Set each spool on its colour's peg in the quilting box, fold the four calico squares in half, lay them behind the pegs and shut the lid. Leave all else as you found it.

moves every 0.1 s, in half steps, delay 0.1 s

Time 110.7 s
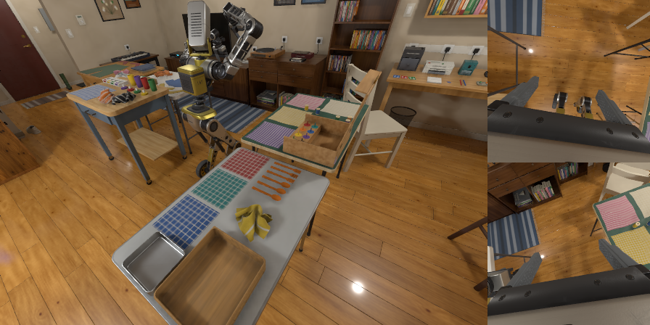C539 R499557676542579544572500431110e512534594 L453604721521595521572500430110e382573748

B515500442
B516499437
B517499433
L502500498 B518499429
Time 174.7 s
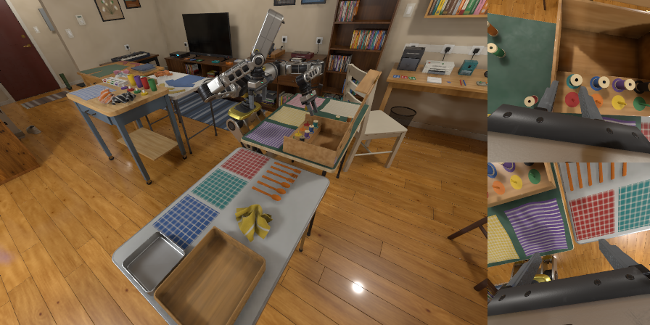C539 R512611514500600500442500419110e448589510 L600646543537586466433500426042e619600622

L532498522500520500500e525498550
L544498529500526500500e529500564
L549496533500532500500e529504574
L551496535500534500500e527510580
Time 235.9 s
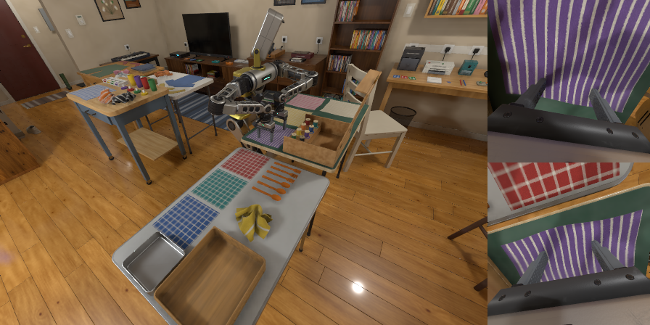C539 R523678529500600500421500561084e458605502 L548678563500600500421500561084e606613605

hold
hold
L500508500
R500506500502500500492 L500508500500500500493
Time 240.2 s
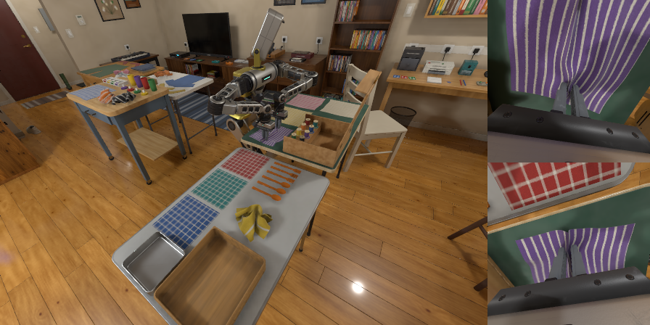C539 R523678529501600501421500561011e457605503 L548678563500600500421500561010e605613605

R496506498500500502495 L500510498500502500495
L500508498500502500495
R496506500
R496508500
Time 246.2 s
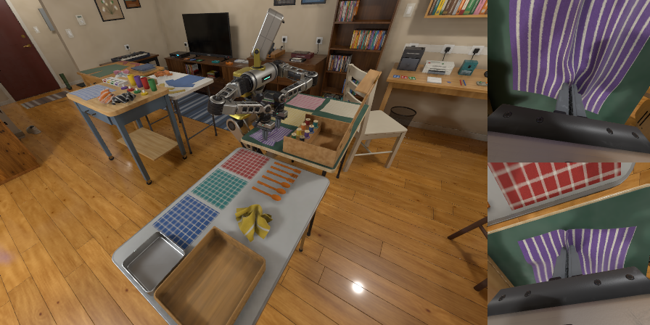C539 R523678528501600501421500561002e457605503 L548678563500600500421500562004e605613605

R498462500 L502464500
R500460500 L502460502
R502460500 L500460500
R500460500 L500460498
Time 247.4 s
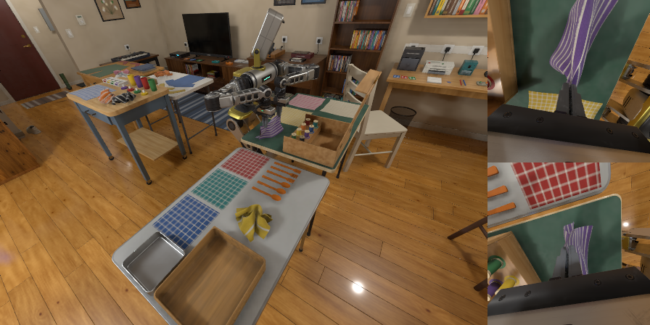C539 R523654528500600501421500561002e454601504 L548654563500600500421500562002e606601606

R500464500 L500464500
R500468500 L500468500
R500480500 L500480500
hold
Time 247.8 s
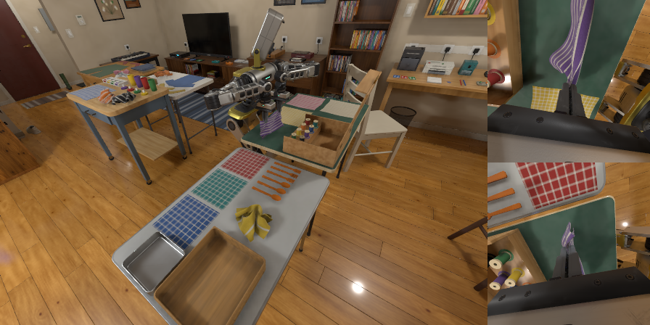C539 R523646528500600501421500561002e455599504 L548646563500600500421500562002e606598606

R500500500
hold
hold
hold
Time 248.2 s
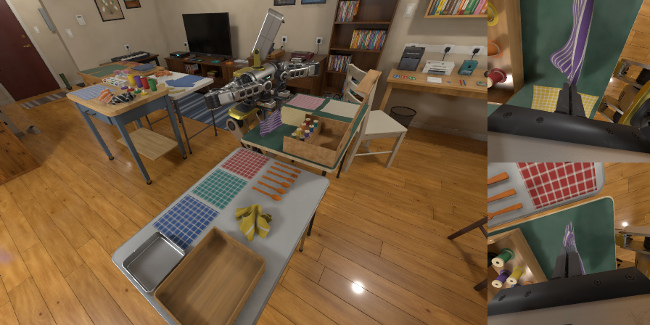C539 R523645528500600501421499561002e455599504 L548645563500600500421500562002e606597606

hold
hold
hold
hold
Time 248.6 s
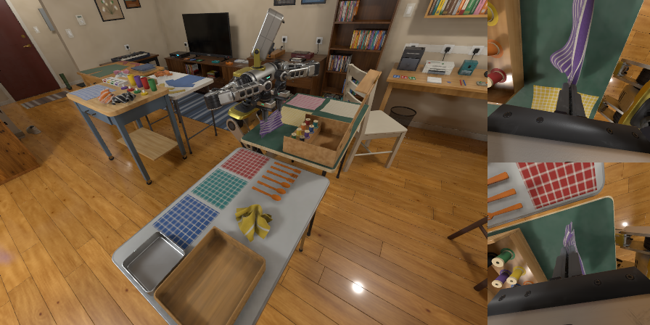C539 R523645528500600501421500561002e455599504 L548646563500600500421500562002e606597606

hold
hold
hold
hold
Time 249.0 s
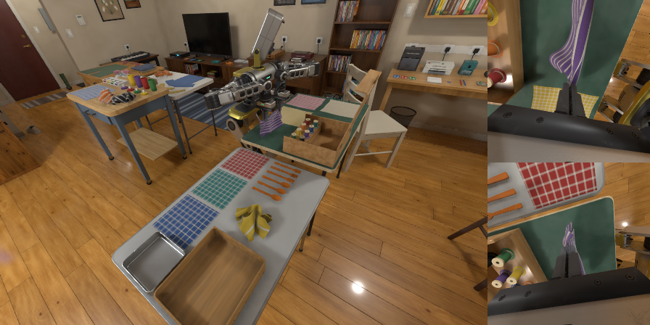C539 R523645528500600501421500561002e455599504 L548646563500600500421500562002e606597606

hold
hold
hold
R504486498498500500500 L504486498498498500500
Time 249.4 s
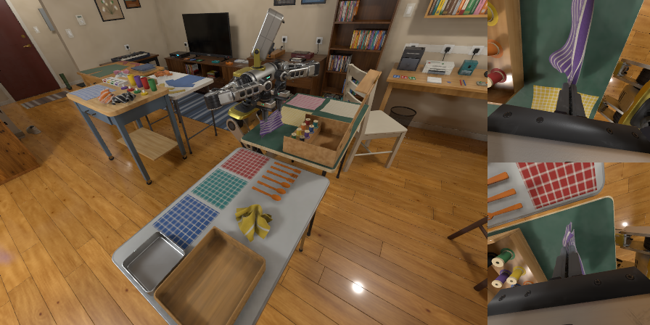C539 R523645528500600501421499561002e455599504 L548646563500600500421500562002e606597606

R508472494 L508472494
R512460492498500498500 L514460492498500498500
R512456492498500498500 L514456492498500498500
R514448490498500496500e512474500 L516448490496498496500e498466510
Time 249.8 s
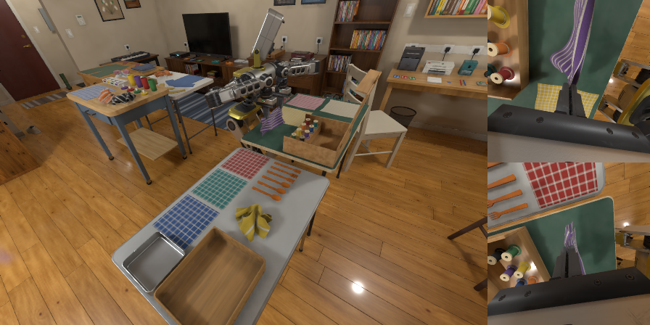C539 R525639527501600500421501561002e457597504 L550639561501600499421501561002e606595606

R518442488496500496500 L520442488e498464510
R520440488 L522440486496498496500e498466510
R524444486496498498500 L526444484e496456514
R532450478496498496500 L534450479494500496500e498450520
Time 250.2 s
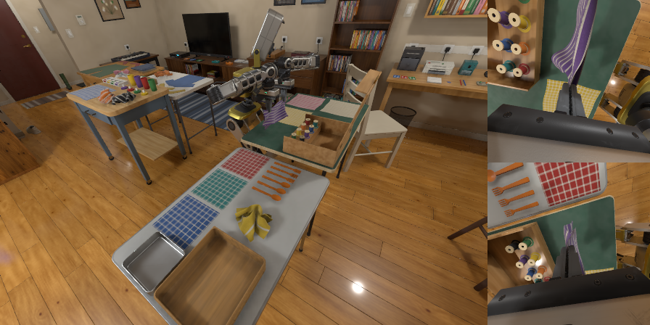C539 R529627524503600497421504561002e460591504 L554627559503600496420505560002e605588608

R540458473496498494500 L542458475492500496500e500464518
R552472469494498492500 L552472469492500494500
R559484465492500492500 L559484465492498494500
R561494463492500492500 L561494463490498494500
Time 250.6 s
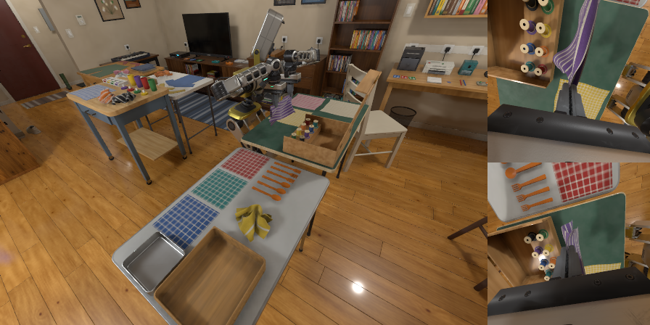C539 R538619519508599494420510559002e466586503 L564619553506599491420511560002e606580612

R563498461494500492500 L561500465490500494500
R563500461494498490500 L563500463490500494500
R563500461494498490500 L561500463492500494500
R561500463494500492500e536488501 L561500463492500492500
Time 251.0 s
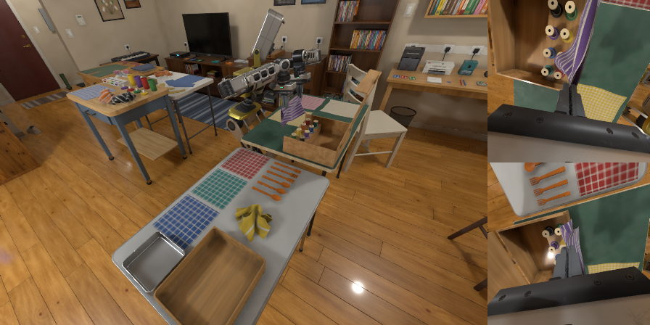C539 R551619510514598490421517558002e475584502 L577619545510598484421518558002e608582614

R563500463494500492500 L561500463490500492500e504500504
R563498463492498490500 L563498463490500494500e504500504
R561500463492498492500 L563498463490500494500e502502500
R561500461494500492500 L561500463490500494500
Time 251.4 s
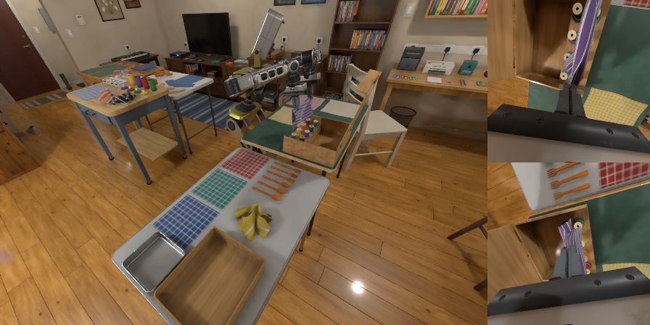C539 R564618502520597485421524557002e483582502 L590619537515596478422525557002e609582614

R563500463494500492500 L561500465490498494500
R563500463492498490500 L559500463492498494500
R561500463492498490500 L559502463490500494500
R559502461492500490500 L559504463490502492500
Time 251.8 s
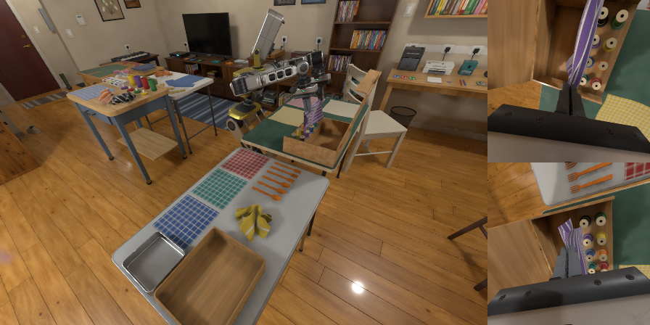C539 R578619494525595481423532555002e492582502 L603619529519594472422532555002e608584613

R557506461492500488500 L557504463488502490500
R557508461492500488500 L555506461488502490500
R555508461490500488500 L555508461488500490500
R555508463490500488500 L557510461488500490500
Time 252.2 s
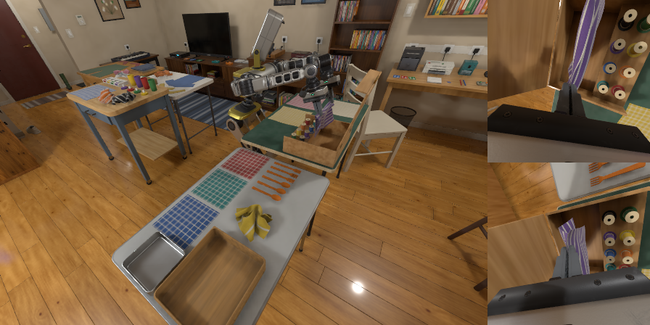C539 R590620486533592476425540553002e500583503 L615620521525590465426541553002e608587611

R553510463492500486500 L553510461488502488500
R549514465492500486500 L549516465488502488500
R542522471492500488500 L540520471490502490500
R532530478492500492500 L532530478492500494500
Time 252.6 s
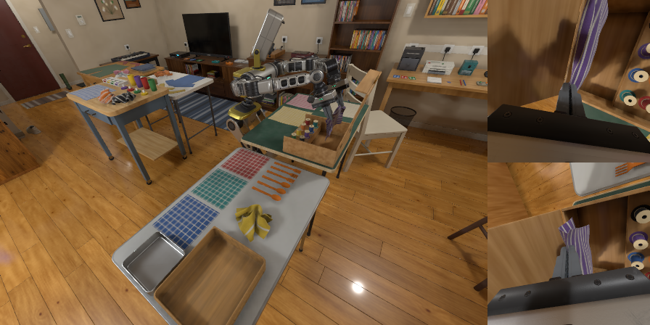C539 R601622478541587471430550550002e507586504 L626623513531585457430551550002e606590608

R522536482 L522536484494500496500
R514542490498500496500e504512498 L514542490496500496500
R510544494498500496500 L510542492
R506542494498500496500 L508542494498500498500
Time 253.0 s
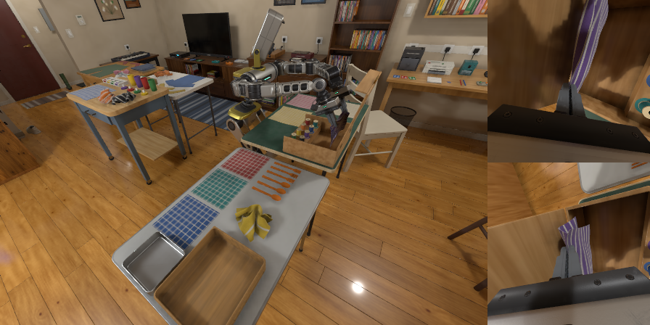C539 R605631475544584469431554549002e510590504 L631631510534582455431555548002e606595607

R508540492498500498500 L508540492498500498500
R510536492498500498500 L512538492498500498500
R512534492498500498500 L512534492498500498500
R512530490 L512530492
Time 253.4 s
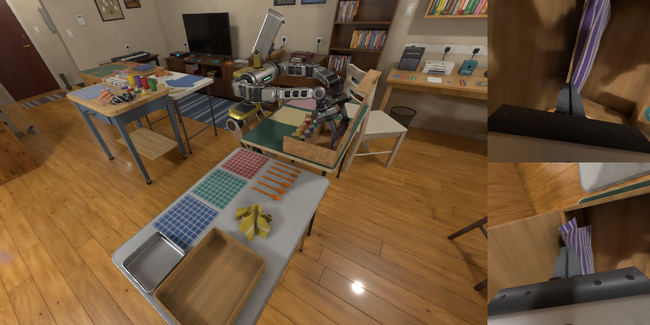C539 R607638474545583468432555548002e511593504 L633638509535582454432556547002e606600606

R512526492498500498500 L510524492500500498500
R508514496 L506514496500500498500
hold
hold
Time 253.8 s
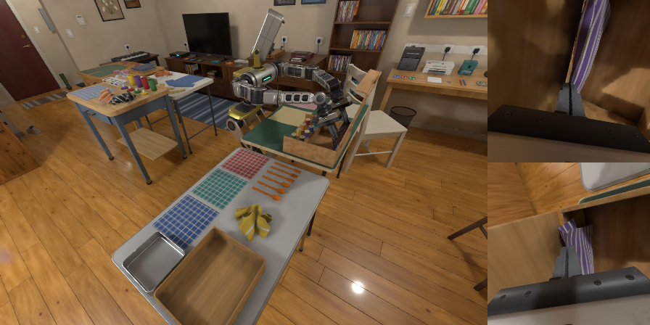C539 R609643472546582467433557548002e513596504 L635644508536581453433557547002e605603605

L500500500
hold
hold
hold
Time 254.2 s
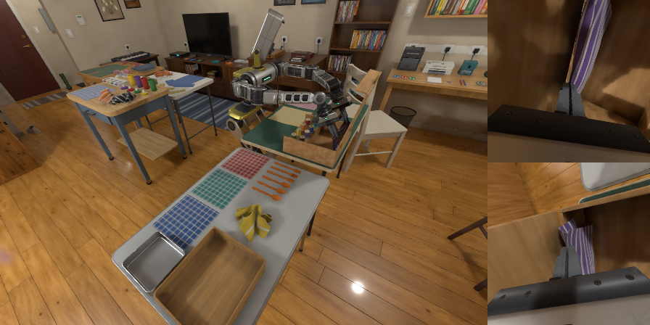C539 R609643473546582467433557547002e513596504 L635643508536581453433557547002e606603605

hold
hold
hold
hold
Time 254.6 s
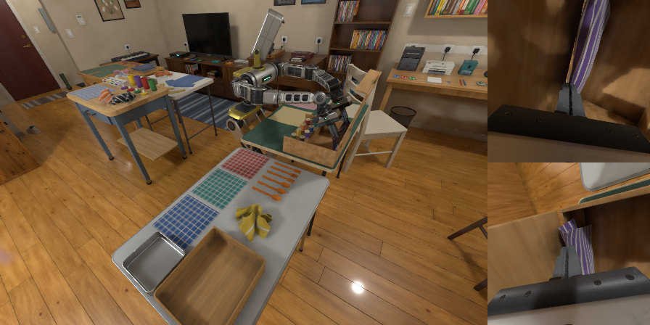C539 R609643473546582467433557547002e513596504 L635644508536581453433557547002e606603605

hold
hold
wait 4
R498514500502500502500 L500512500
R496526502 L498526500502500502500
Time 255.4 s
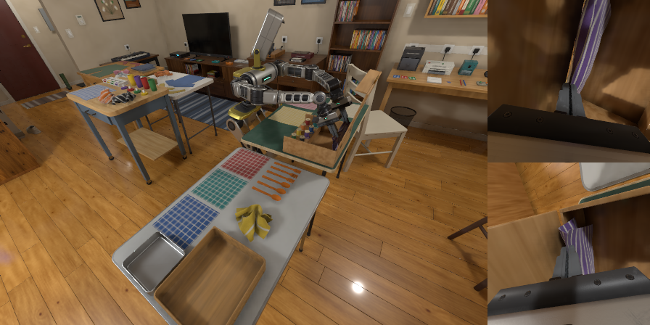C539 R609643473546582467433557548002e513596504 L635643508536581453433557547002e606603605

R494532504502500504500 L494532504504500504500
R490528508504500506500 L488528508504500506500
R484526512506500506500e500504498 L484524512504500506500e508502508
R480522514506500508500e492504496 L482522514506500508500
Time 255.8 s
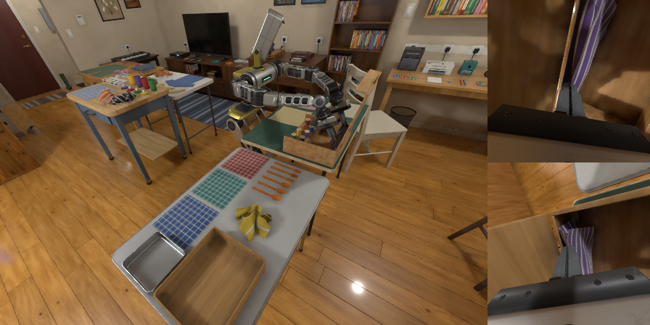C539 R608649473544584468431554549002e513598504 L633649508534583455431554548002e606606605

R478520516506500508500e488502496 L480520516506500510500
R478520516506500508500 L478522516506500510500
R478522516506500510500 L478524518506500508500
R478520516506500510500 L478520516506500508500
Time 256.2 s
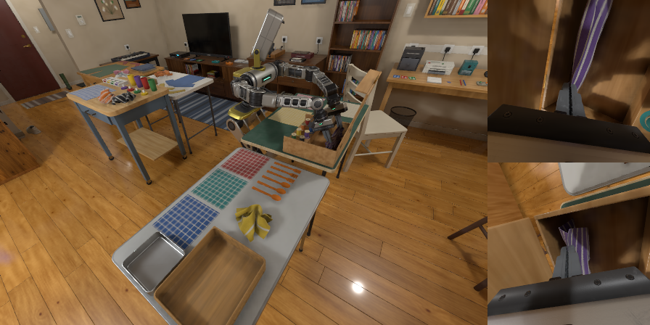C539 R603654477539588472428548551002e511599503 L629654512528586458428548550002e607606606

R480522514508500508500 L480520514508500510500
R482520512508500508500 L482520514508500510500
R484516510506500510500 L484516512506500508500
R486514512506500510500 L486514510506500508500
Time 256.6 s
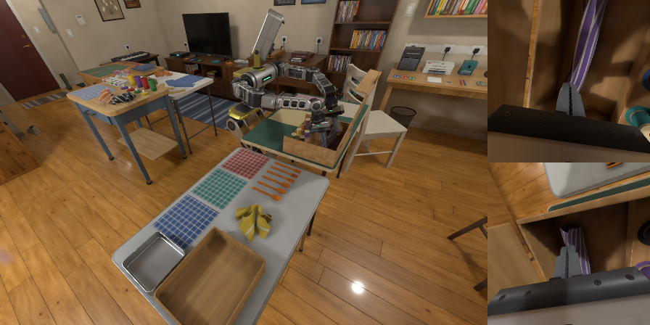C539 R599658479533591477426541553002e510600502 L625658515523590463425541553002e608608607

R486514510506500508500 L486514510508500508500
R486516510506500508500 L486516510508500508500
R486516510506500508500 L486516510508500508500
R488516510506500510500 L488516510506500508500
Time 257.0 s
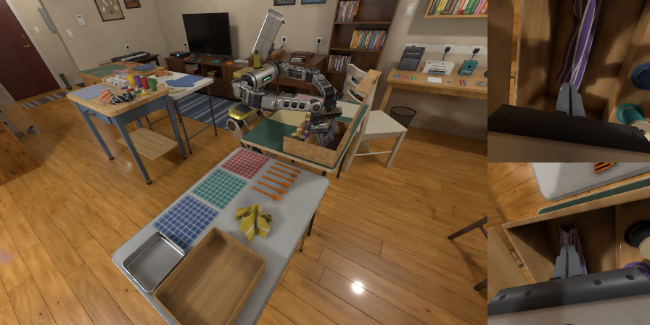C539 R596661482527594480423533555002e510600502 L622661517517593467423534554002e608609607

R488514510506500510500 L486514508506500508500
R488514510506500508500 L488514510508500508500
R486514508506500508500 L486512508508500508500
R486514508506500508500 L488514510506498508500
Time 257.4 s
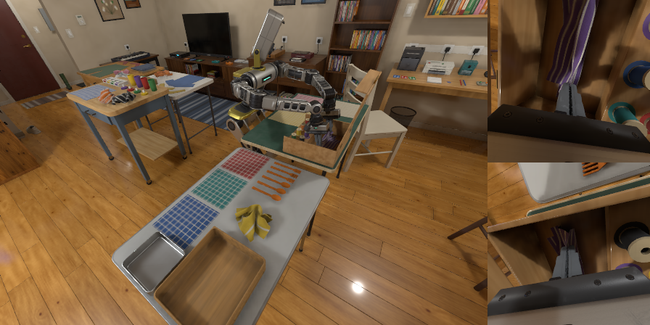C539 R594664484521596484421527556002e511601503 L619664518512595471421527556002e607611606

R488512510506500508500 L488514510506498508500
R488514510506500508500 L488514510506500508500
R488514508506500508500 L488512508506500506500
R488514508506500508500 L488514508508500506500
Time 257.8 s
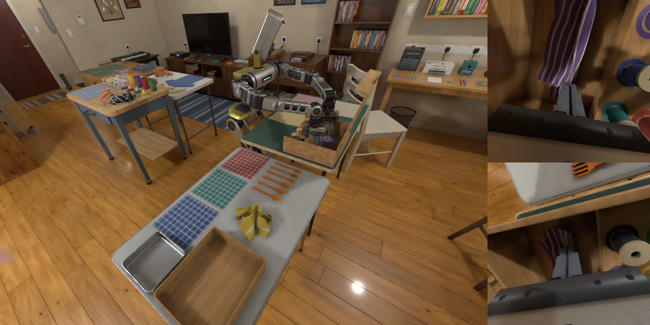C539 R591667486515598489420519557002e512602503 L616667521506597476420519556002e606612606

R490512508506500508500 L488514508508500506500
R490512508506500508500 L488512508506500508500
R488512508504500508500 L490512510506500506500
R490512508504500506500 L492512508506500506500
